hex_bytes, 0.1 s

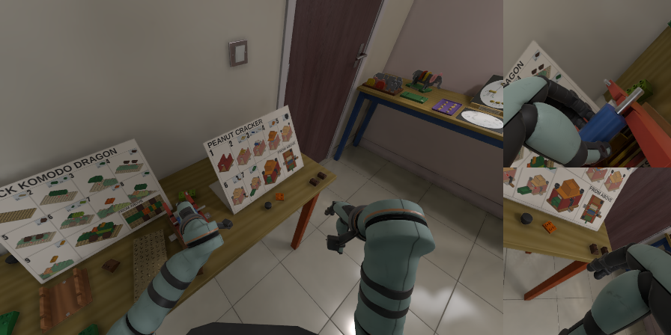R 201 446 234, 0 100 -3, 4 3 100, 81, tips 13 -10 103, 18 89 104, 3 90 105. L -202 541 331, -28 91 32, 57 42 -71, 22, tips 13 -22 105, 17 -56 105, 3 -57 105. Base. Head 2 40. Camera 1417, 0 70 71, 100 0 0

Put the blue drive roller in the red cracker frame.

80080080080080080000080080080080080080080080080080281782E800800800E8F800800800800800800800800800800800800800800
